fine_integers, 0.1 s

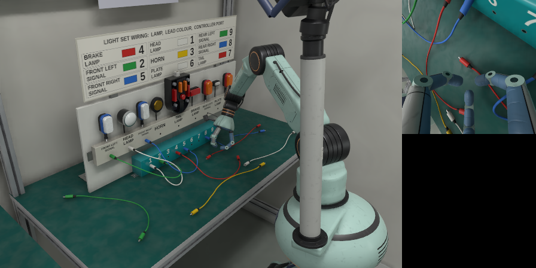R 468 -175 39, -4 52 -85, 7 -85 -52, 25, tips 0 -21 132, 18 10 133, -17 11 133. Base. Camera -292 937 774, 54 -71 -44, -79 -62 2
46754,-17470,3915,-25927,-1026,294,2502,0,-2057,13246,1792,996,13258,-1749,1059,13290,0,0,0

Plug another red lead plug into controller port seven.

46775,-17372,3616,-25921,-967,323,2558,0,-2084,13294,1809,1002,13308,-1753,1068,13283,3,-3,0
